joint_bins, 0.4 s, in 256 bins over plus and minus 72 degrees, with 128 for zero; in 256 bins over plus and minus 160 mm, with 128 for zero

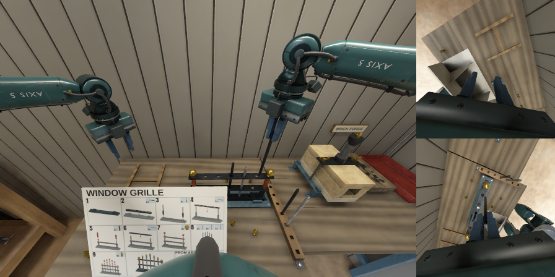R joints 117 44 -100 101 -69 95 112, 444 -191 381, 0 0 -100, -83 -56 0, 9. L joints 123 51 -125 98 -71 80 91, 471 286 300, 0 0 -100, 78 -63 0, 38. Torso joints 497. Base. Camera 116 -1 619, 80 0 -60, 0 -100 0

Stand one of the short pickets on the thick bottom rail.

123 127 126 126 124 124 126 0 128 128 128 128 128 128 128 88 128 128 128 128
